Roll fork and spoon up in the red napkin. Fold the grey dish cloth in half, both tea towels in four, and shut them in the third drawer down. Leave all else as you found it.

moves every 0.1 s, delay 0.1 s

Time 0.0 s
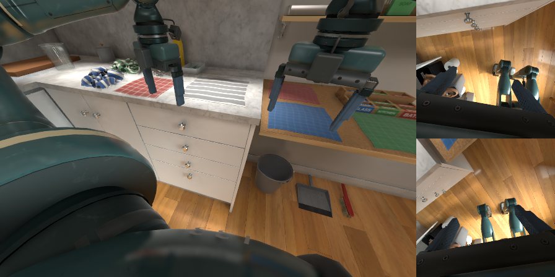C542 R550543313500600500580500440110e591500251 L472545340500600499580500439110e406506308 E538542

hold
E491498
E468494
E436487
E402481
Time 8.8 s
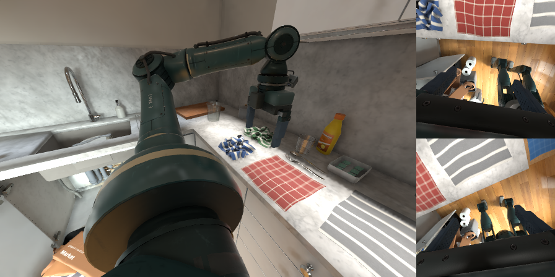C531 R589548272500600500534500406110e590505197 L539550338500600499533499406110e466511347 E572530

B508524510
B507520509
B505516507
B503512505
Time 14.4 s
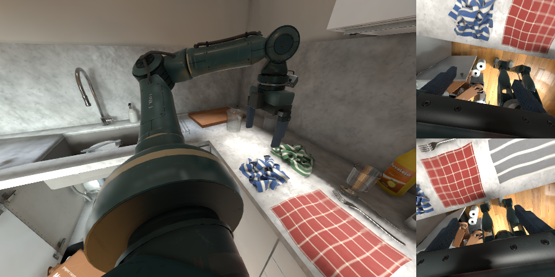C530 R589548272500600500534500406110e590505198 L539550338500600499533500406110e466511347 E572530

B501505502
B501505502
B500498499
hold
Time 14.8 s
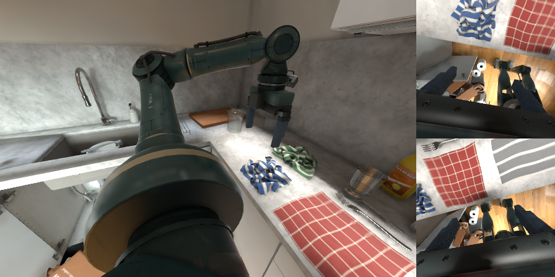C531 R589548272500600500534500406110e590505198 L539550338500600499533500406110e466511347 E572530

hold
hold
hold
hold
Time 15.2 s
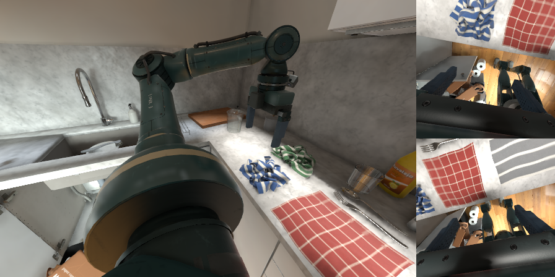C531 R589548272500600500534500406110e590505197 L539550338500600499533500406110e466511347 E572530

hold
hold
hold
hold
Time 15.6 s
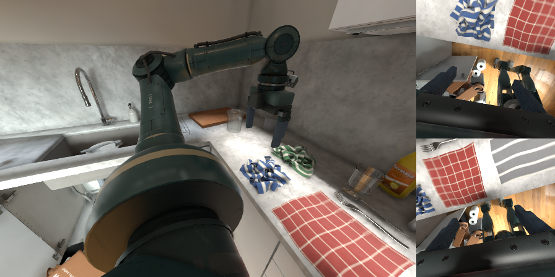C530 R589548272500600500534500406110e590505198 L539550338500600499533500406110e466511347 E572530

hold
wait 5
B499498499
B498495498
B498494498
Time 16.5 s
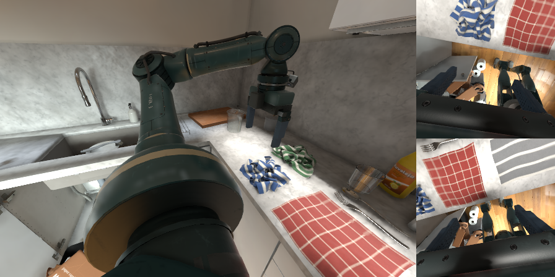C531 R589548272500600500534500406110e590505197 L539550338500600499533499406110e466511347 E572530

hold
B501502501 E494502
E474506
E444512
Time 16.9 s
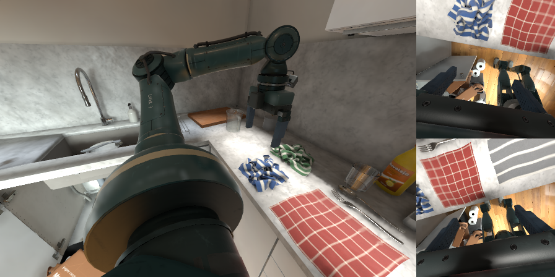C530 R589548272500600500535500406110e590505198 L538550338500600500534500406110e465511347 E572530

E409518
E380524
E362527
E358528
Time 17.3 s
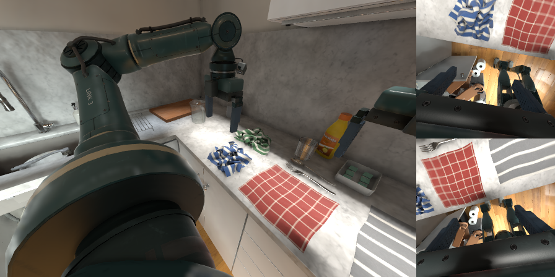C534 R570546297500600500562500422110e594503227 L502549344500600499561500421110e430509330 E554534

E367526
E389522
E422516
hold
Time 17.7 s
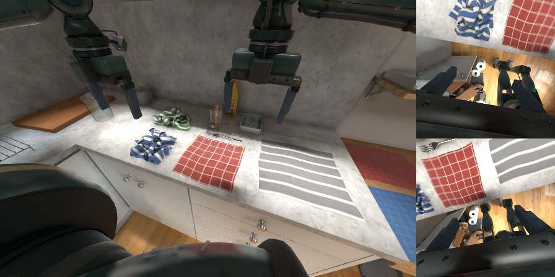C541 R522543322500600500595500468110e580501276 L439546325500600499594500467110e386506274 E521540

hold
hold
hold
hold
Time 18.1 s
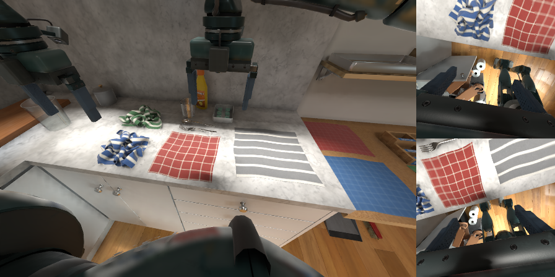C543 R507543324500600500598500482110e572500287 L425545314500600499598500481110e380506256 E512542

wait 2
B503499496
B511496484
B521493471
B524491468
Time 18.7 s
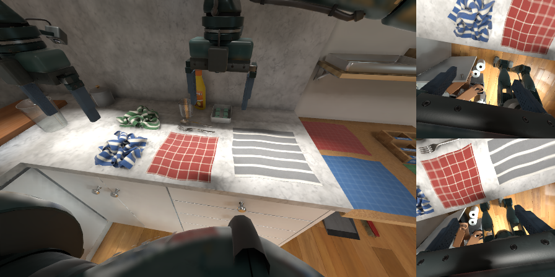C542 R507543324501600500598499482110e574500288 L425545314501600500598499481110e382506260 E512542

B517494479
hold
hold
hold
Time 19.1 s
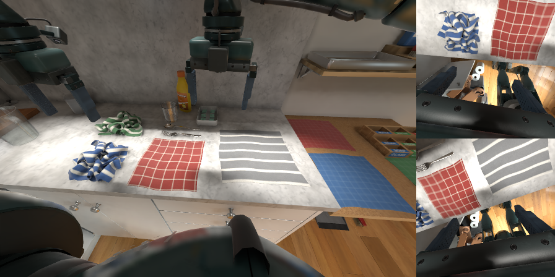C543 R507543324500600499598500482110e571500287 L425545314500600499598500481110e380505255 E512542

hold
hold
hold
hold
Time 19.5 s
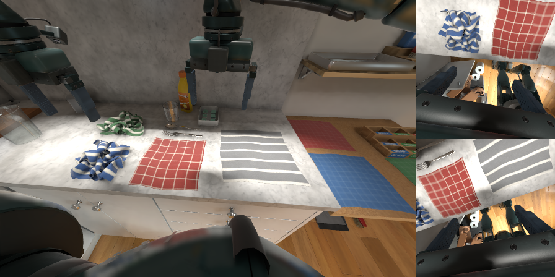C543 R507543324500600500598500482110e572500287 L425545314500600499598500481110e380506256 E512542

hold
hold
hold
R497500499500500502500
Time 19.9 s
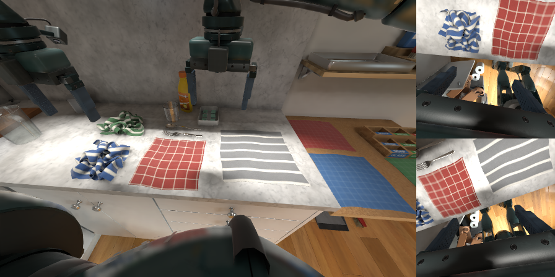C543 R507543324500600500598500482110e572500287 L425545314500600499598500481110e380506256 E512542

R493501497499501504500
R489502496498502507500e502501500
R484502494496503510500e503501500
R479500492495504513500e504502501
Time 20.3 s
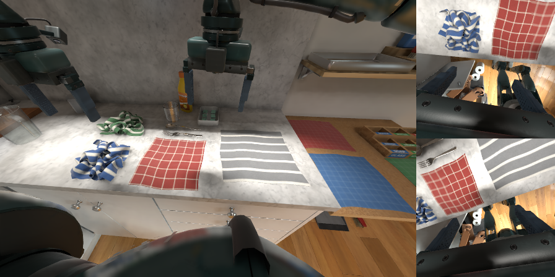C543 R504543323493600497598507480110e573500287 L425545314500600499598500481110e380506256 E512542

R475499490494505515500e505504501
R471497488493506517500e506505501
R468493487491508520500e508505501
R466488486489510523500e509504501
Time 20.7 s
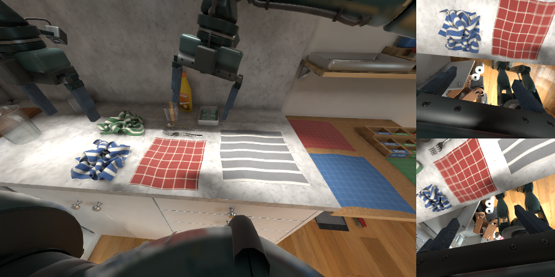C543 R494543319474596490593523473110e574501288 L425545314500600499598499481110e380506256 E512542

R465483486487511524500e510506501
R464478487484513525500e510508502
R464471489481515527500e510508502
R467465492478517527500e511508501
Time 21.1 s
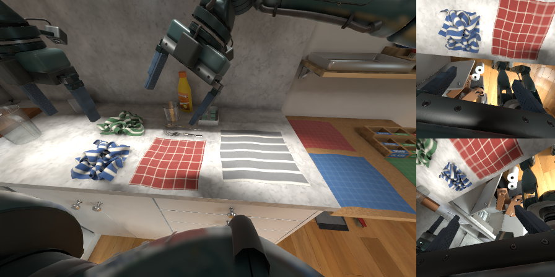C543 R479536313441578480575544451110e578504288 L425545314500600499598500481110e380506256 E512542

R472460497475519527500e512509501
R477456503472521527500e513510501
R483453511469522527500e513510500
R491455519466523527500e513511500
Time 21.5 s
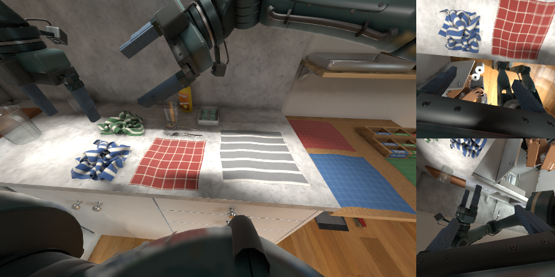C543 R467520311411541479539542418110e583507289 L425545314500600499598499481110e380506256 E512542

R499459528463524526500e514512500
R507465536460524524500e514512500
R514474541458524523500e514512499
R521485545457525521500
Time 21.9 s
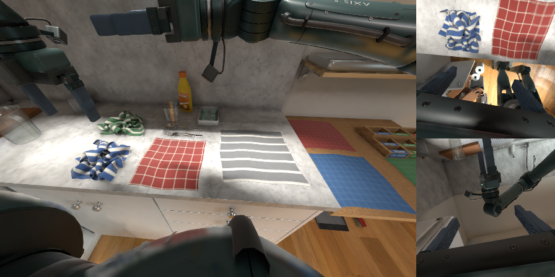C543 R466502322400501502498496400110e588512289 L425545314500600499598500481110e380506256 E512542

R527499548456525519500
R533512547454525518500
R536527543454525516500e512512498
R538539536454525513500e513512497
